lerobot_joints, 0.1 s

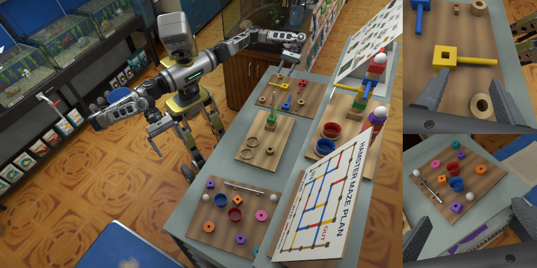R joints 99 85 -71 133 -107 77 48, 434 -320 246, 77 0 -64, 0 -100 0, 110. L joints 114 109 -113 77 -50 103 -103, 252 519 74, 16 -74 -65, -98 -22 0, 56. Torso joints 367. Base. Camera 1071 -462 1010, -60 27 -75, 55 82 -16
{"right_j1.pos": 99.4, "right_j2.pos": 85.3, "right_j3.pos": -70.7, "right_j4.pos": 132.5, "right_j5.pos": -106.9, "right_j6.pos": 76.6, "right_j7.pos": 48.4, "right_grip.pos": 100, "left_j1.pos": 114.5, "left_j2.pos": 109.0, "left_j3.pos": -112.9, "left_j4.pos": 76.7, "left_j5.pos": -50.0, "left_j6.pos": 102.8, "left_j7.pos": -103.0, "left_grip.pos": 51, "t1.pos": 366.6, "forward.pos": 0.0, "left.pos": 0.0, "turn_left.pos": 0.0}

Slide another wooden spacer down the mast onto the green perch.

{"right_j1.pos": 99.4, "right_j2.pos": 85.3, "right_j3.pos": -70.7, "right_j4.pos": 132.5, "right_j5.pos": -106.9, "right_j6.pos": 76.6, "right_j7.pos": 48.5, "right_grip.pos": 100, "left_j1.pos": 112.9, "left_j2.pos": 107.0, "left_j3.pos": -113.6, "left_j4.pos": 65.4, "left_j5.pos": -51.0, "left_j6.pos": 109.0, "left_j7.pos": -113.0, "left_grip.pos": 49, "t1.pos": 366.6, "forward.pos": -0.1, "left.pos": -0.1, "turn_left.pos": 0.0}
